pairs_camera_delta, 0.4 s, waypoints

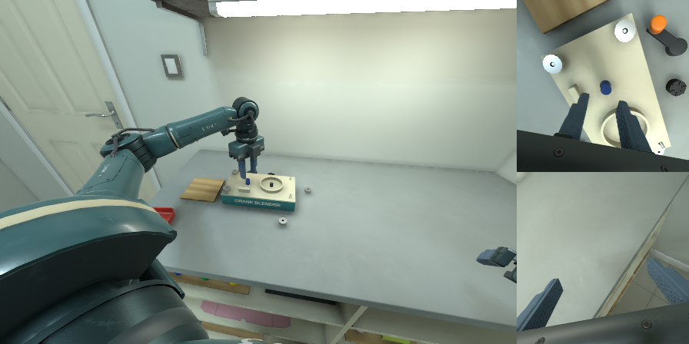R 421 174 254, 57 35 75, 59 46 -66, 110. L -34 1 598, 1 83 56, 71 -40 58, 36. Base. Head 39 34. Camera 439, 0 -83 -56

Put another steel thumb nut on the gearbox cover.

R: position x=+0 y=+0 z=+0 | L: position x=+68 y=+47 z=-69 rotation rx=-0.8 ry=-33.5 rz=-22.3 | base forward=+0 left=+0 turn_left=+0.0 | head pan=-0.1 tilt=+0.0
